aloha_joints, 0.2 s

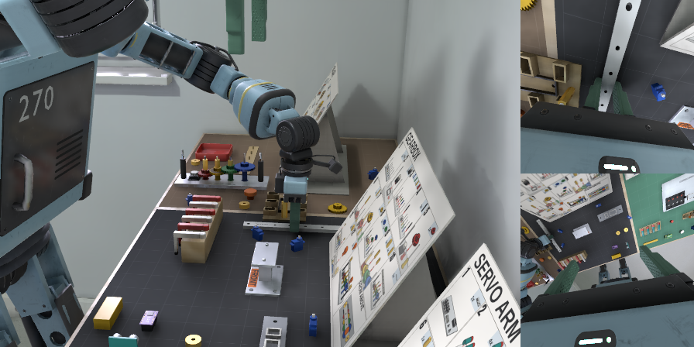R joints 115 14 -69 85 -78 115 -104, 430 -43 479, 0 0 -100, 0 -100 0, 110. L joints 58 55 -72 92 65 -74 45, 430 356 19, -1 0 -100, 14 -99 -1, 21. Torso joints 503. Base. Camera 650 -871 600, -22 91 -35, 97 24 0
[1.017, 0.955, -1.249, 1.602, 1.140, -1.294, 0.784, 0.19, 2.004, 0.242, -1.209, 1.482, -1.358, 1.999, -1.812, 1.00, 0.503, 0.000, 0.000, 0.000]

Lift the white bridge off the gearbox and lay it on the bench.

[1.006, 0.947, -1.252, 1.585, 1.134, -1.276, 0.778, 0.09, 2.002, 0.241, -1.211, 1.479, -1.359, 1.998, -1.815, 1.00, 0.503, 0.000, 0.000, 0.000]
